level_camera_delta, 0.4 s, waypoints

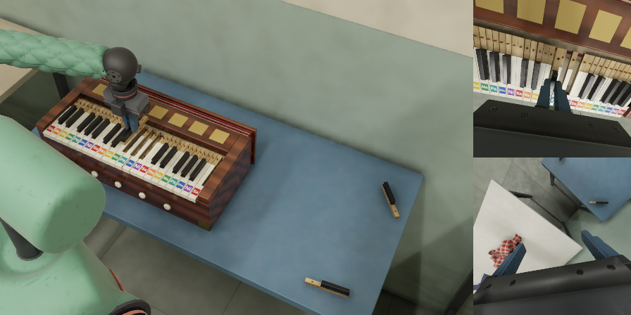R 555 805 616, 0 100 0, -40 0 92, 110. L -273 1046 1004, 0 100 0, 89 0 -46, 9. Camera 1243, 1 76 65, 100 -1 0

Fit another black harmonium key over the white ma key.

R500500500 L499517500500501500491
